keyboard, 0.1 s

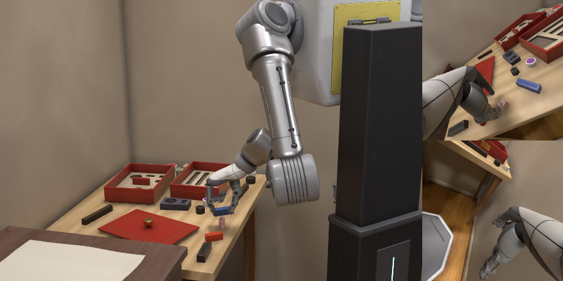R 456 753 1792, 11 99 -8, -76 13 63, 104, tips 9 -10 133, 25 112 135, 7 113 135, -11 113 131. L 16 660 1536, -4 100 1, 98 4 -18, 20, tips 14 -25 134, 16 -76 135, 7 -46 80, -11 -44 71. Base. Camera 1519, -1 29 96, 100 2 0

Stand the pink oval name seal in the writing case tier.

L> f4 x5 thumb 0 -2 1 index 0 2 0
